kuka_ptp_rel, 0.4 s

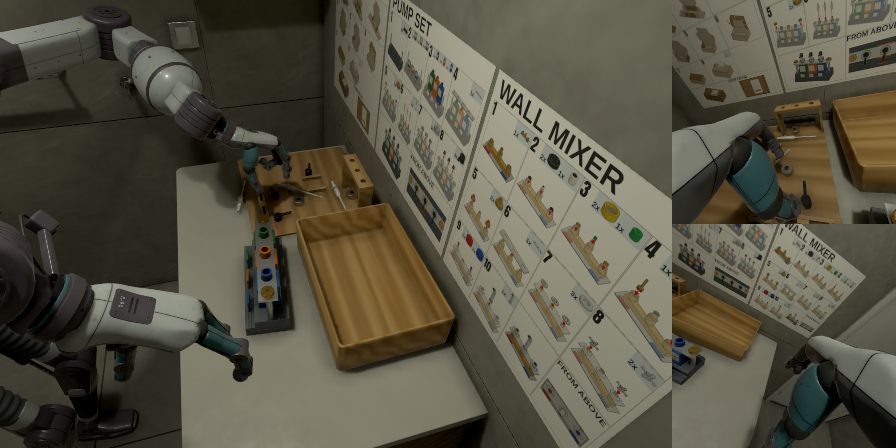R joints 61 61 -17 125 60 -99 38, 613 -354 1210, 1 0 -100, 100 0 1, 119, tips 21 -14 152, 30 130 154, 6 130 154. L joints 99 62 -94 119 36 -73 106, 716 273 1018, 22 -18 -96, -83 -55 -8, 44, tips 21 -12 153, 22 -99 155, 9 -54 93. Torso joints 514. Camera 765 -637 1711, 10 72 -69, 99 -11 2

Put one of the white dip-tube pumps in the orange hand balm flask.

L: PTP_REL {A1 -3.06, A2 1.62, A3 0.93, A4 -1.22, A5 -3.44, A6 -0.58, A7 8.91}
L: GRIP(33.9)
L: SET_thumb({thumb_x 0.1, thumb_y -5.5, thumb_z 0.0})
L: SET_index({index_x 0.1, index_y 5.4, index_z 0.0})
